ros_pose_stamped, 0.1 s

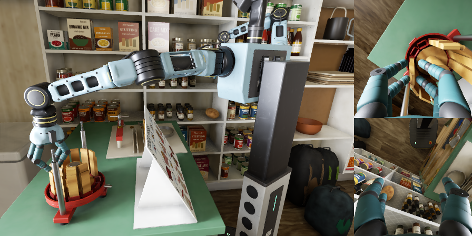R 376 -166 358, 0 0 -100, 0 100 0, 112, tips 19 -66 131, 19 66 131, -19 66 131, -19 -66 131. L 180 790 151, 3 4 -100, 24 -97 -3, 19, tips 19 18 131, 19 -17 131, -19 -13 129, -19 14 129. Base. Camera -519 825 507, 76 -57 -31, -59 -81 3
right_pose: {position: {x: 0.3758, y: -0.1660, z: 0.3582}, orientation: {x: 0.000, y: -1.000, z: 0.000, w: 0.001}}
right_gripper: {position: 0.1117}
right_thumb: {thumb_x: 0.0186, thumb_y: -0.0659, thumb_z: 0.1312}
right_index: {index_x: 0.0186, index_y: 0.0657, index_z: 0.1312}
right_middle: {middle_x: -0.0186, middle_y: 0.0657, middle_z: 0.1312}
right_ring: {ring_x: -0.0186, ring_y: -0.0657, ring_z: 0.1312}
left_pose: {position: {x: 0.1803, y: 0.7904, z: 0.1513}, orientation: {x: -0.992, y: -0.120, z: -0.015, w: 0.018}}
left_gripper: {position: 0.0191}
left_thumb: {thumb_x: 0.0186, thumb_y: 0.0178, thumb_z: 0.1313}
left_index: {index_x: 0.0186, index_y: -0.0175, index_z: 0.1313}
left_middle: {middle_x: -0.0186, middle_y: -0.0134, middle_z: 0.1288}
left_ring: {ring_x: -0.0186, ring_y: 0.0139, ring_z: 0.1293}
base: {forward: 0.0000, left: 0.0000, turn_left: 0.000}

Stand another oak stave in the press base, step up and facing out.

right_pose: {position: {x: 0.3755, y: -0.1659, z: 0.3582}, orientation: {x: 0.000, y: -1.000, z: 0.000, w: 0.001}}
left_pose: {position: {x: 0.1809, y: 0.7844, z: 0.1840}, orientation: {x: -0.994, y: -0.107, z: -0.011, w: 0.016}}
left_gripper: {position: 0.0195}
left_thumb: {thumb_x: 0.0186, thumb_y: 0.0179, thumb_z: 0.1312}
left_index: {index_x: 0.0186, index_y: -0.0181, index_z: 0.1312}
left_middle: {middle_x: -0.0186, middle_y: -0.0175, middle_z: 0.1313}
left_ring: {ring_x: -0.0186, ring_y: 0.0180, ring_z: 0.1312}
